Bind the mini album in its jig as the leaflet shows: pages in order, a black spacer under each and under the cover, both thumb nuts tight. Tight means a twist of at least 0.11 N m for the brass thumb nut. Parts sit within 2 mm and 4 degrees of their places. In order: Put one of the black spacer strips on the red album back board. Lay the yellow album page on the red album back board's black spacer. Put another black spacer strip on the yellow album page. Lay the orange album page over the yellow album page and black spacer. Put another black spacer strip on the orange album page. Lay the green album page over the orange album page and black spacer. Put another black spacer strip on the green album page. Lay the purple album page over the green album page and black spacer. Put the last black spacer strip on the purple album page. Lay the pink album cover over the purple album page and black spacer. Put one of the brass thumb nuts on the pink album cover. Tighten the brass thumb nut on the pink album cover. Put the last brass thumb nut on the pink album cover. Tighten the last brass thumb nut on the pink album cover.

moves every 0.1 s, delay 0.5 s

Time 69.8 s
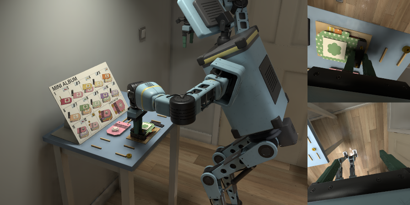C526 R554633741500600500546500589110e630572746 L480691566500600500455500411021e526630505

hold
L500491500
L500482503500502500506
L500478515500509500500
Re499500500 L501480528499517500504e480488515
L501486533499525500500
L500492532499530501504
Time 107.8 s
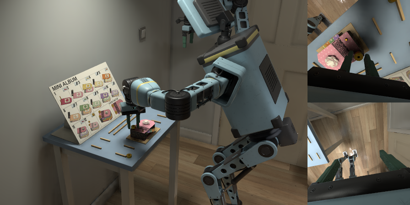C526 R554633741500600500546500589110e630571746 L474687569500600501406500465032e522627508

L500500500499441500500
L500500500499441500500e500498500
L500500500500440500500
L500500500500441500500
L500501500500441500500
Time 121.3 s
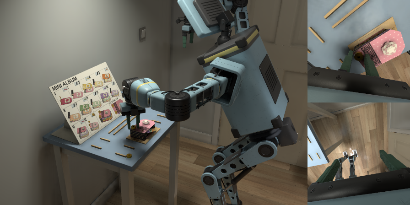C526 R554633741500600500546500589110e630571746 L474687569500600501597500524031e522628508

L500501499500560500500
L500500499500559500500
L500500499500559500500
L500500500500559500500
L500500500500559500500
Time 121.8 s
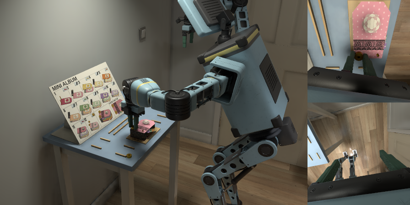C526 R554633741500600500546500589110e630570747 L474687569500600501568501427023e522627508

Re500500499 L500500500500559500500e500497500
L500500500501559499500
L500500500501559499500
L500501499500559500500
L501501500500560500500
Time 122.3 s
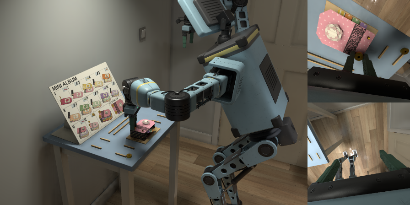C526 R554633741500600500546500589110e630570747 L474687569500600500466500406023e522628508

L500501500500559500500
L500501499500559499500
L500500499500559499500
Re500500499 L500500499500559500500e500497500
L500501499500559500500
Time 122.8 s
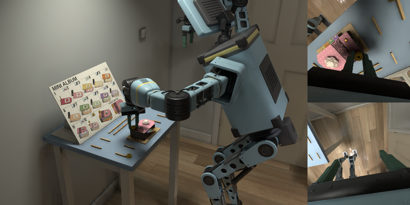C526 R554633741500600500546500589110e630570747 L474687569500600501401500487023e522628508

L500500500500559500500
L500500500500559499500
L500501500500559499500
L500501500500559500500
L500500500501556500515
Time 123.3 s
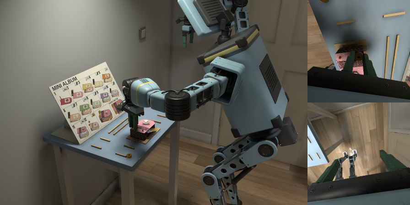C526 R554633741500600500545500589110e630570746 L474687569500600501443499582023e522628508

L500500500500537500508
L500500500500513500500
L500500500500481500500
Re500500499 L500500500500455500500e500497500
L500500500500443500500
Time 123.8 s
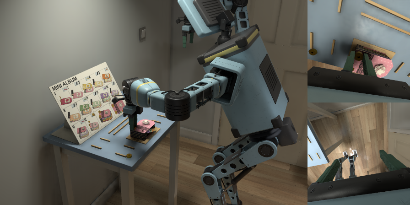C526 R554633741500600500545500589110e630570746 L474687569500600500546500589023e522628508

L500499500500440500500
L501501499499440500500
L500501500499441500500
L499500501500441500500
L500500500500440500500
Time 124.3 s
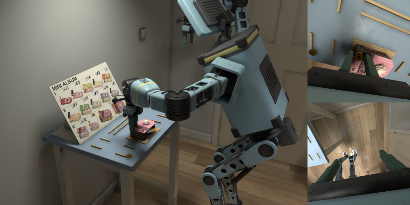C526 R554633741500600500545500589110e630570746 L474687569500600501527499596031e522628508

L500500500500441500500
L500500500499441500500e499497500
Re500503502 L500499500499441500500
L500500500500440500500e500498500
L500501500500441500500
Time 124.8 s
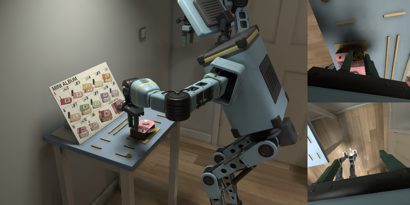C526 R554633741500600500546500589110e630570746 L474687569500600501426499568031e522628508

L499499500500441500500
L500501499500440499500
L500500500500440500500
L500500500499440500500
L501499500499441500500
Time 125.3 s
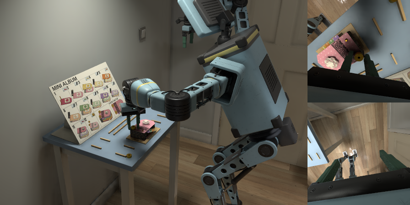C526 R554633741500600500546500589110e630571747 L474687569500600501406500465031e522628508

L500499500500440500500
Re500500499 L500500500500441500500e500497500
L500501500500441500500
L500499501500440500500
L500500500500440500500
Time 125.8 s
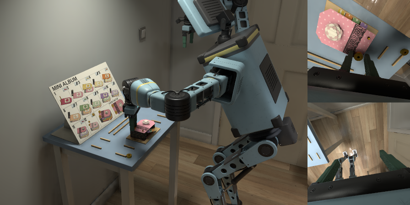C526 R554633741500600500546500589110e630570747 L474687569500600500489500401031e522628508

L500500500499441500500
L500500500499441500500
L500500500500444500500
L500500500500465500500
L500500500500487500500
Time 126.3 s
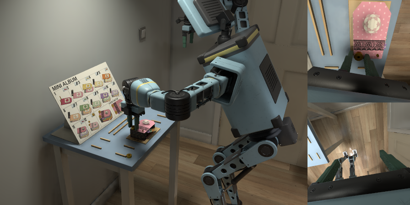C526 R554633741500600500546500589110e630570746 L474687569500600501584500445031e522628508

hold
hold
L500500500500503500481
L500501500500508500500
L500501500500527500500
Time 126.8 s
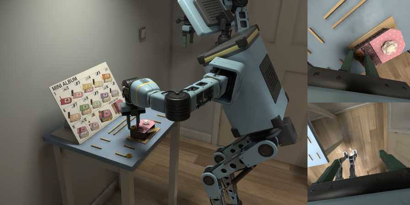C526 R554633741500600500546500589110e630570746 L474687569500600501596499527031e522628508

L500501500500547500500
L500501500500557500500
L500501500501559500500
L500501500501559500500
L500501500501559500500
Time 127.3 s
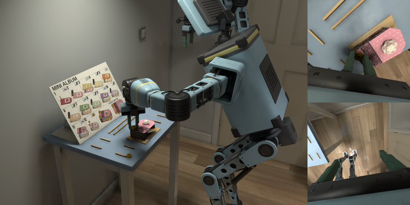C526 R554633741500600500545500589110e630570746 L474687569500600501598500519023e522628508

L500501500500558500500
L500501500500559500500
L500501500501559500500e500497499
L500501500501558500500
L500501500501559500500
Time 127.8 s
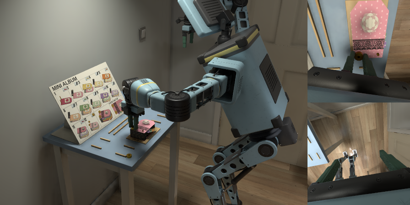C526 R554633741500600500546500589110e630570746 L474687569500600500565500424023e522629508

L500501500500558500500
L500501500500550500500
L500501500500542499500
L500501499501538499500
L500501499501538499500
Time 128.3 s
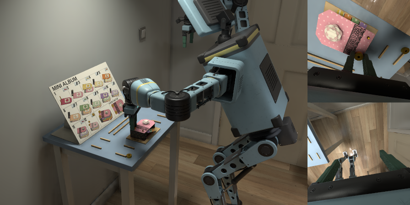C526 R554633741500600500545500589110e630570746 L474687569500600501464500407023e522628508

L500501500500537500500
L500501500500537500500
L500501500500537500500
L500501499500537499500
L500501499500537499500
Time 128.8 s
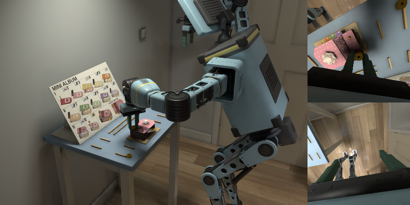C526 R554633741500600500545500589110e630570746 L474687569500600501406500465023e522629508

Re500500499 L500501499500537499500e500496500
L500501500500538500500
L500501499500538500500
L500501499500537500500
L500501499500537500500
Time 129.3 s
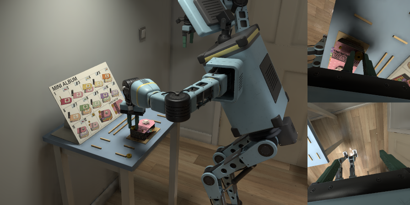C526 R554633741500600500546500589110e630570746 L474687569500600501405500533023e522629508

L500501500500537500500
L500501500500538500500
L500501500500538500500
L500501499500538500500
L500501499500538500500
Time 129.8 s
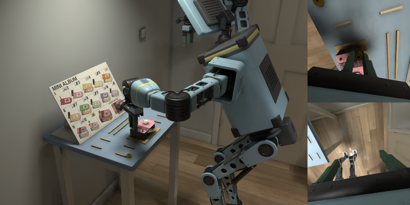C526 R554633741500600500545500589110e630570746 L474687569500600501448499585023e522628508

L500501499500537500500
L500501500500528500500
L500500500500518500500
L500500500500513500500
L500500500500513500500
